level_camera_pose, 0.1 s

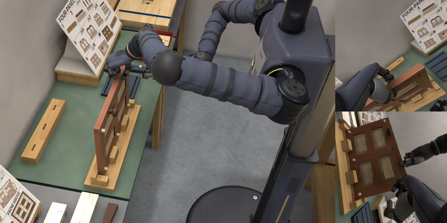R -13 1100 1277, -60 70 38, -78 -42 -46, 13, tips 18 27 107, 18 66 108, 6 43 74, -10 40 66, -21 39 60. L -121 1023 1191, 0 100 0, 98 0 -18, 14, tips 15 -30 124, 23 -59 126, 7 -59 125, -10 -43 56, -22 -42 51. Camera 2125, 4 71 71, 100 -5 0
R497775569440570538422458454013t500500500i500500500m500500500r500500500l500500500 L470756548500600500598500482014t500500500i500500500m500500500r500500500l500500500

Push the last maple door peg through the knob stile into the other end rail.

R496778582450579535414461467013 L470756548500600500598500482000t503482494i498511496m499507497l501501501
